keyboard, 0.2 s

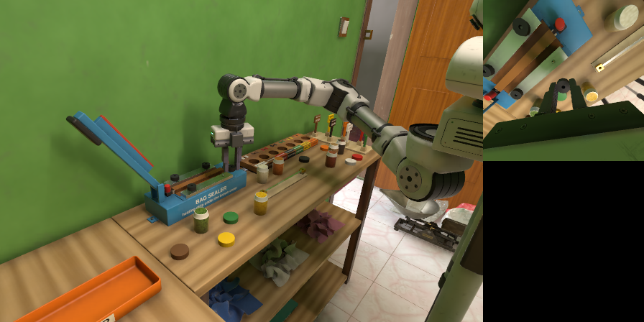R -15 377 772, 0 100 2, 94 -1 35, 24. Base. Camera 495, 2 42 91, 100 -4 0

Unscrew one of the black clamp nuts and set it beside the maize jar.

> d11 f2 s13 e24 x3
